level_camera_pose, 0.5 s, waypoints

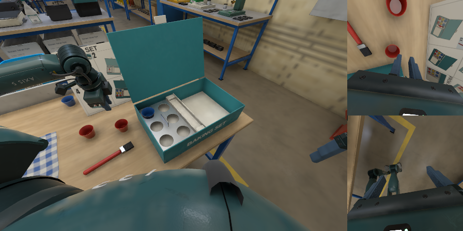R 397 295 111, 0 100 1, 96 0 -28, 110. L -263 361 373, -4 97 22, -18 -22 96, 20. Base. Head 16 49. Camera 499, 0 75 66, 100 0 0
R599574278500600501596500472110 L434590343496597522482478596020 B500500500 E500500

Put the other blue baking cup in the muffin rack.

L396591348498597525513475596022
